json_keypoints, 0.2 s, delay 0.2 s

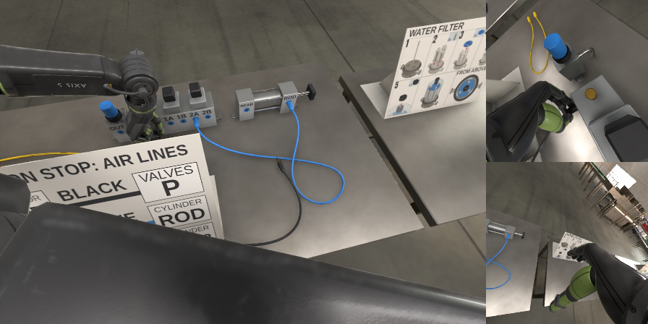R 361 -331 486, 0 0 -100, 100 0 0, 96, tips 15 -12 123, 21 106 124, 4 106 125, -13 107 122, -28 104 102. L 392 334 53, 21 -26 -94, 40 -85 33, 2, tips 13 -38 123, 25 -59 127, 5 -51 124, -10 -43 56, -22 -42 51. Base. Head 12 62. Camera 81 12 565, 46 10 -88, 21 -98 0
{"right": {"points": [360.5, -331.5, 606.3, 302.7, -331.2, 486.2, 418.7, -331.2, 486.4], "thumb": [14.9, -12.1, 123.0], "index": [21.1, 105.7, 124.2], "middle": [4.0, 106.3, 125.3], "ring": [-12.5, 106.7, 121.6], "little": [-28.1, 104.4, 102.2]}, "left": {"points": [366.9, 365.9, 165.9, 396.9, 324.9, 56.7, 388.1, 343.5, 49.4], "thumb": [12.7, -38.3, 122.8], "index": [24.6, -58.8, 126.6], "middle": [5.5, -51.4, 124.0], "ring": [-9.9, -42.5, 56.1], "little": [-22.1, -42.1, 50.8]}, "base": [0.0, 0.0, 0.000], "head": [0.209, 1.082]}

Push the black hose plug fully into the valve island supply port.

{"right": {"points": [363.5, -330.4, 605.7, 305.5, -330.2, 485.8, 421.5, -330.3, 485.7], "thumb": [14.9, -12.0, 123.1]}, "left": {"points": [363.5, 364.9, 167.2, 395.4, 325.1, 58.1, 387.5, 342.2, 51.4], "thumb": [16.9, -49.3, 117.7], "index": [22.7, -51.8, 122.1], "middle": [5.8, -51.4, 121.5], "ring": [-9.9, -41.0, 60.6], "little": [-21.1, -40.5, 54.3]}, "base": [0.2, 0.0, 0.000]}
